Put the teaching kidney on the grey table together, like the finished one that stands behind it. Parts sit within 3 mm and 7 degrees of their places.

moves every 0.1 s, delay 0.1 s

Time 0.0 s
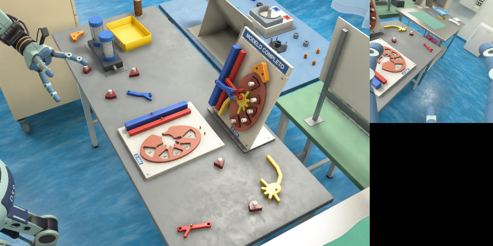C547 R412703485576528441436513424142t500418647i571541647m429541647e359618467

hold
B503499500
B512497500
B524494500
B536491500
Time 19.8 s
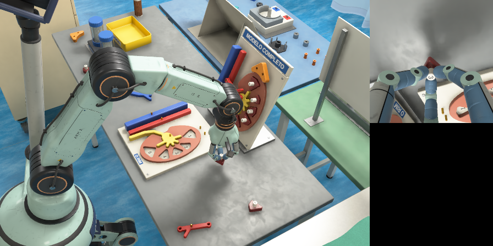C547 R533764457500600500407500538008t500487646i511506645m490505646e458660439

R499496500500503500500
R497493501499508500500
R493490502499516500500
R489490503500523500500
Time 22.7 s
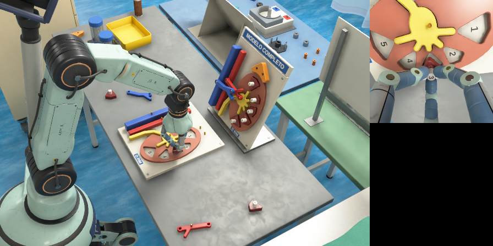C547 R496762468498600497598502481007t500488645i511506646m491505646e436649436

R500501500500500499500
R499503501500500498500
R499505501501500498500
R500507500
R500508500500501499500
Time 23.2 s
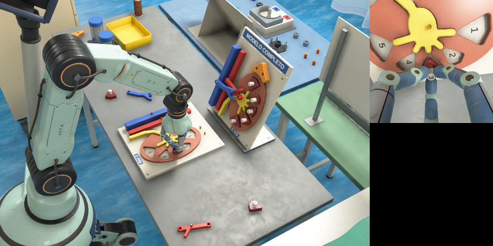C547 R496763468500600498598500481007t500488645i511506646m491505646e435649436

R500507500
R500504500
R500503500
hold
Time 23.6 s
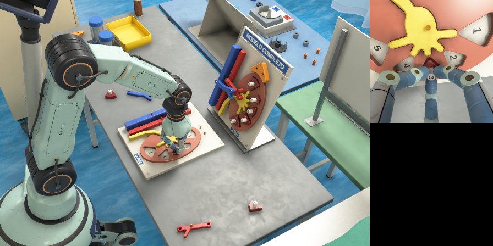C547 R496766468501600498598499480007t500488645i511506646m491505646e436649436

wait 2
Rt500505497i493496496m507496496
Rt500501500i499500500m501500500
Rt500498500i502501500m498501500
Rt500496500i504502500m497502500
Rt500493500i506503500m493504500
Rt500493500i506504500m493504500
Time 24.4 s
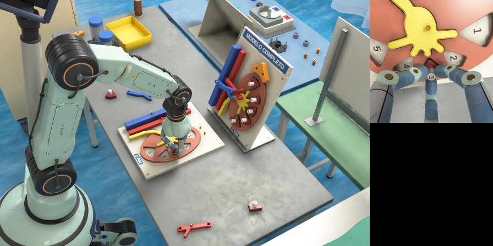C547 R496767468501600498598499480014t500484645i513507646m488507646e437649436

Rt500496501i504503501
hold
R500497500
R500492500
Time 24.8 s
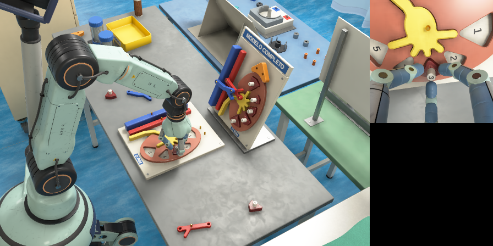C547 R496767468501600498598499480026t500479646i518511647m482510646e436649436

R502483498501503498500
R504474494502508495500
R509471488506516490500
R516473481510524484500
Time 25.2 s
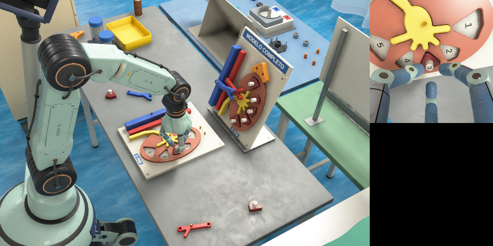C547 R498758467507600500595494471026t500479646i518511647m482510646e428646431

R520478476514530482500
R521483475517533483500
R521488475518535487500
R523491475519536492500
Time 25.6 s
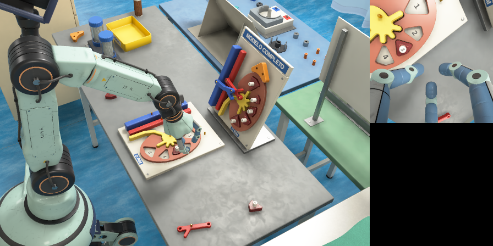C547 R507749457534593513569484429026t500479646i518511647m482510646e414644427

R523493475520537496500
R523495476520536500500
R523497476520536504500
R524498475520537506500
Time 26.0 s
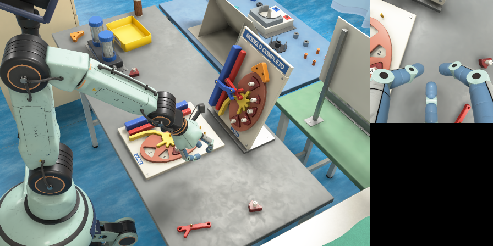C547 R516746447546587517526505404026t500479646i518511647m482510646e415644429

R524500475520537507500
R523501476519536507500
R524503475519536505500
R526505474520536501500
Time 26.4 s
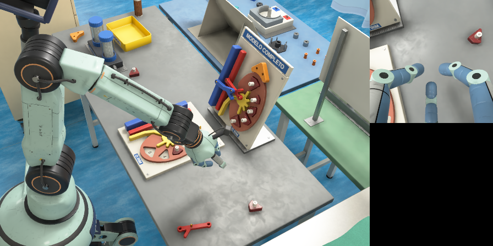C547 R528746435547586518463538415026t500479646i518511647m482510646e426646430

R526508474520534497500
R524511475520530494500
R522513476519526491500
R519514479515518490500
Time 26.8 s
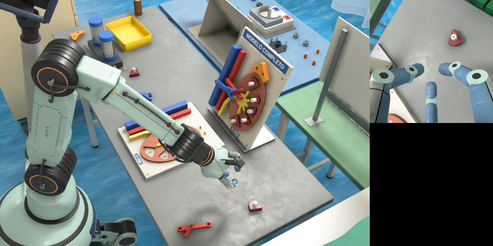C547 R539750423560578518433561458026t500479646i518511647m482510646e435648428

R517516480513514490500
R516520482509509491500
R514524484506505493500
R509520490
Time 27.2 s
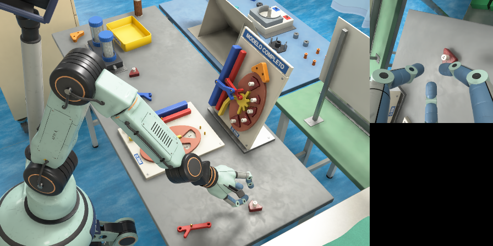C547 R546756416572567518435574481026t500479646i518511647m482510646e444652425

R504513496500501498500
R500506499
hold
hold
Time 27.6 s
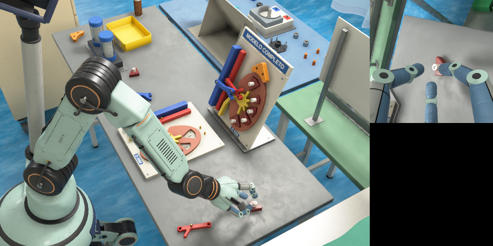C547 R549763413574564518438577484026t500479646i518511647m482510646e451655422

R501501501
R502503501
R503506501
R506509502
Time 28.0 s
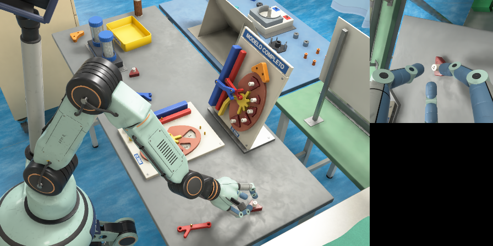C547 R549764413574564518438577484026t500479646i518511647m482510646e452656422

R509511503
R511511504
R510509503
R507507502
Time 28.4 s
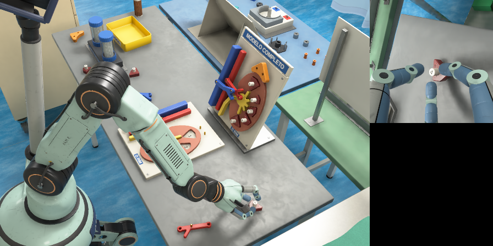C547 R553768415574564518438577484026t500479646i518511647m482510646e457659421

R505504501t500504501i496497500m503498501
hold
Rt500505500i495497500m504498500
R500500500t500502499i498499499m502499499
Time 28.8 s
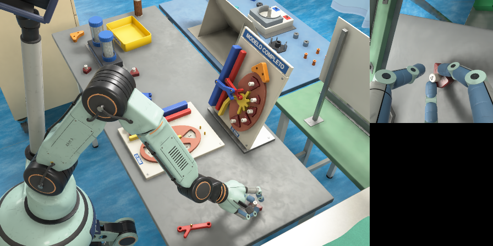C547 R555770415574564518438577484020t500482647i515509647m484509647e459660421

Rt500505498i494497497m506497497
Rt500502500i498499500m503499500
Rt500503499i496498499m504498499
Rt500505497i492496496m508496496
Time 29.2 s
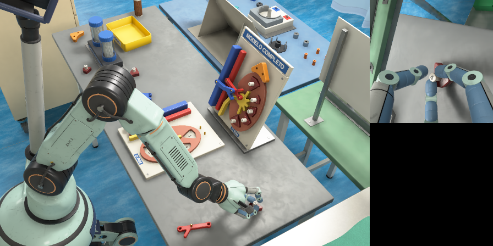C547 R555770415574564518438577484013t500486646i513507646m486508646e459660421

Rt500499500i499500500m501500500
R500497500m501500501
R500494500i500502501m501501501
R500491500t500499501
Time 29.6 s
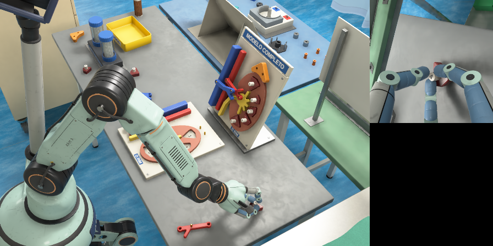C547 R555769415574564518438577484012t500487645i513506646m486507647e458660421

R500489500i499501500
R500489500m502500500
R500491500m503500499
hold
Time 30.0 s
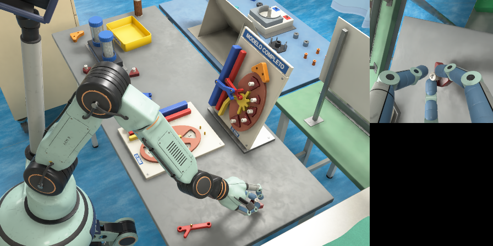C547 R555765415575564518438577484014t500486646i513507647m486508647e455658422

R500499500
Rm503499499
Ri498500499
R499499500
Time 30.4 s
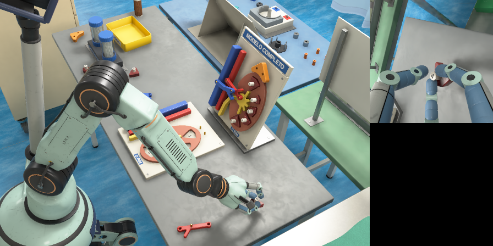C547 R555764415574564518438577484014t500486646i513508647m487508647e455657422

R498495500500499501500
R494491500499498502500i497499499
R485486502498495503500m502499498
R474481506497490503500
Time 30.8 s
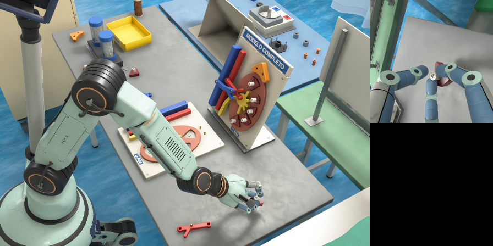C547 R553761415573566519437575482013t500486646i513508647m488508647e450655423

R463481511497482502500
R455484516497474501500i497499499
R451489519498468498500m503499499
R453493522499466495500i497499498
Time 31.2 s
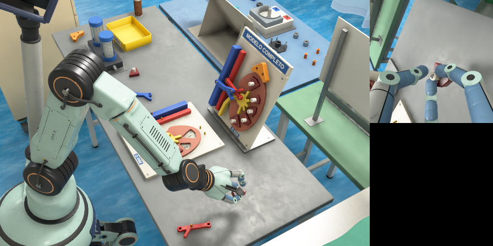C547 R538754420565568533442573464013t500486646i513507647m487507646e440650424

R456495524500464495500
R457497527500462496500i496500498
R459499528500462498500
R462500530499463501500
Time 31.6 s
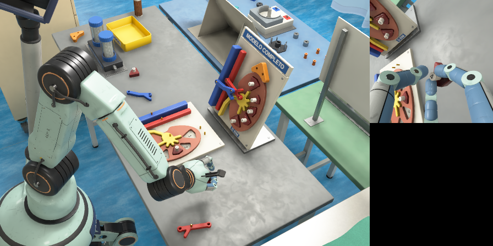C547 R518751432544565562474575439013t500486646i513507646m487507646e437649424

R463502533499463505500
R464504536501465507500i497500499
R465507539504469507500
R466511540507474506500m504500499
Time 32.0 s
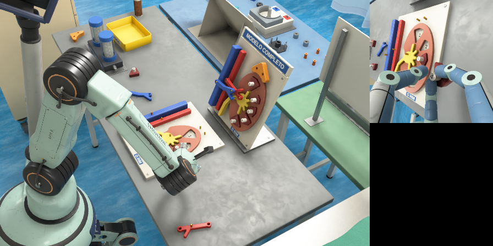C547 R498752448498566575508575434013t500486646i512507646m487507646e442651425

R473513536507484504500
R480515530504493502500
R489514519m504499499
R496512509501499500500
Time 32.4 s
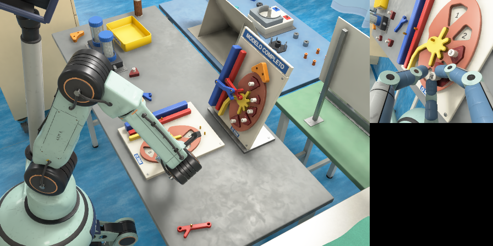C547 R486758463479560577517580442013t500486646i513507646m487507647e447653427

R500507502
Ri496499500
hold
hold
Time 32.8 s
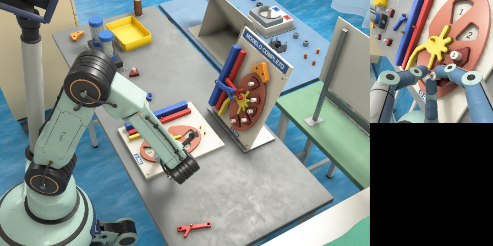C547 R486761464479560577517580442013t500486646i513507647m488507647e448654427

hold
Ri496499498
R499501500500501499500
R498502500500502498500
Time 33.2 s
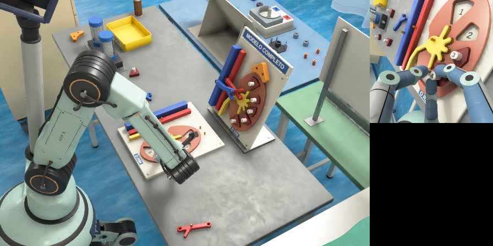C547 R486761464479560577517580442012t500486646i512507648m487507647e448653427

R498504500500502498500
R498507500500502498500i496499497
R499508500500502498500
R500508500i496500498m505499498
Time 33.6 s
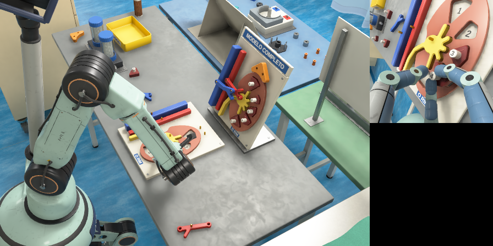C547 R485763464483560578518580442012t500486646i512507647m487507647e448653427

R500507500
R500505500m505500498
R500504500m505501498
R500503501i498504500
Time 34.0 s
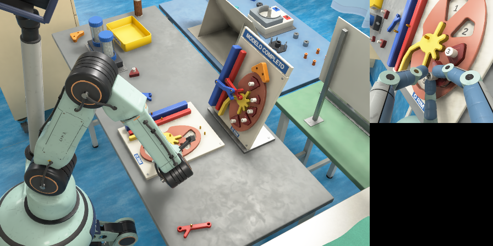C547 R485765464484561578518579442011t500486646i511503645m487506647e449654426

Ri498506501m506502498
Ri499507502
Ri499508502m507502498
R500501501i500509502m507503498
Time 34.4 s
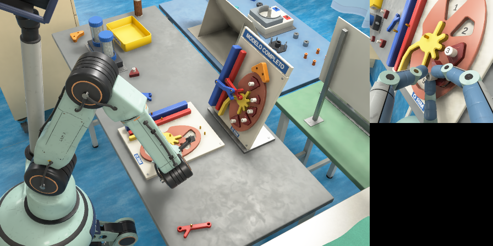C547 R485765464484561578518579442011t500486647i511502645m486506647e449654426

R500498501i500510502
R501496501i500511503
R501494501
R500495500i499508502
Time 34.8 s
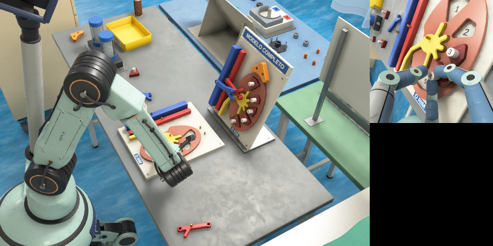C547 R485763464484561578518579442014t500486646i513510647m489510647e448653427

hold
Ri498502499m504498498
R500500500
Ri497500498m503497498
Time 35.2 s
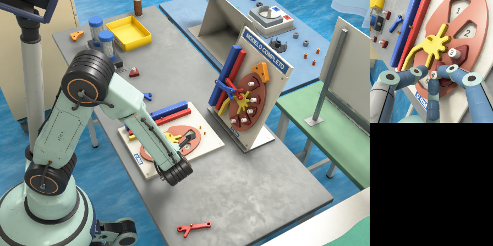C547 R485763464484561578518579442015t500486646i514512648m490510646e447653427

Ri497499499m502497499
Ri497498499m502497499
Ri499496499m498498500
Ri501496499m497500501
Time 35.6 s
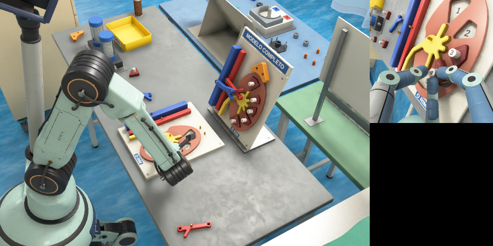C547 R485763464484561578518579442011t500486646i511511647m492507645e447653427

Ri501497500m496501502
hold
R500499500500501500500
R500496500500502500500
R500492500499504500500t500499500i502500500m499500500
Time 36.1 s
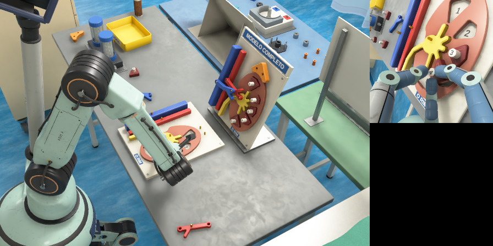C547 R485763464485561578517579442012t500486646i512508647m488507647e446653427

R499487498498509501500
R498484496497514502500t500494500i505503500m495503500
R498486491497517502500m495503500
R498492488497516501500t500495500i504503500m495503500
